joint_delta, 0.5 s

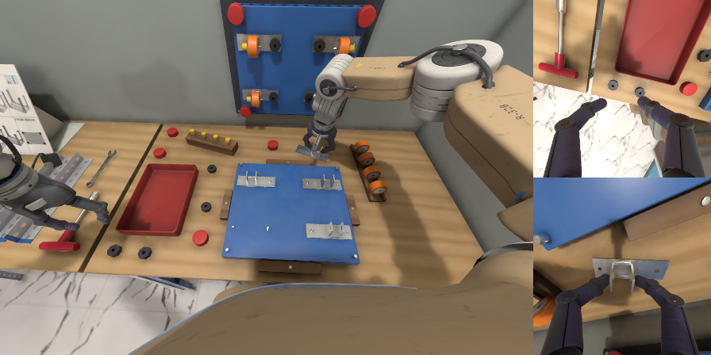R joints 91 22 -113 61 -67 -4 81, 533 -324 35, 20 -17 -97, 65 76 0, 31, tips 0 -24 146, 0 24 147. L joints 111 49 -106 118 -84 12 -113, 347 320 154, 0 0 -100, 0 -100 0, 45, tips 0 31 146, 0 -30 146. Torso joints 515. Base. Camera 92 -17 554, 56 -14 -81, -25 -97 0

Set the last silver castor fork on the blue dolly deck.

R507503501504495506490477t500545472i500442454 L500500500500500500500501t500501500i500500500
